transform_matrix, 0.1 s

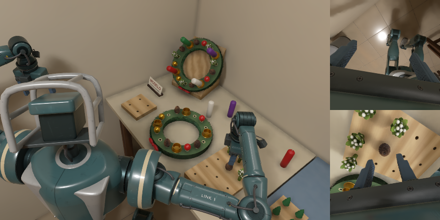R 279 -507 913, -1 0 -100, -100 8 1, 46. L 302 286 1084, 0 0 -100, 0 -100 0, 110. Base. Camera -351 -334 1716, 72 12 -68, 19 -98 2
right matrix: -0.077 -0.997 -0.008 0.279 -0.997 0.077 0.002 -0.507 -0.001 0.008 -1.000 0.913; gripper: 0.046
left matrix: 1.000 -0.001 0.000 0.302 -0.001 -1.000 -0.001 0.286 0.000 0.001 -1.000 1.084; gripper: 0.110
base: 0.000 0.000 0.000

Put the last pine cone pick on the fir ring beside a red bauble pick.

right matrix: -0.077 -0.997 -0.010 0.279 -0.997 0.077 -0.002 -0.508 0.003 0.009 -1.000 0.909
left matrix: 1.000 -0.001 0.000 0.302 -0.001 -1.000 0.000 0.286 0.000 0.000 -1.000 1.084
